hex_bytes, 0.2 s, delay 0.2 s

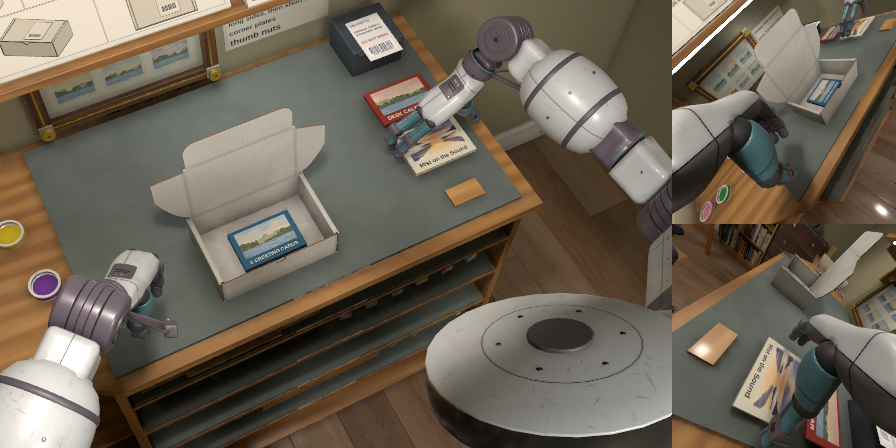R 239 1390 1056, -4 100 9, -89 1 -46, 119, tips 22 -31 142, 29 146 142, 6 148 143. L -258 1249 600, 0 100 0, -4 0 -100, 50, tips 21 -23 153, 30 -93 154, 6 -93 155. Base. Camera 2261, 3 85 52, 100 -3 0

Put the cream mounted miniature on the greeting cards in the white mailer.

8027FD84680080080000080080080080080080080080080080080080080080080094C800800800800800800800800800800800800
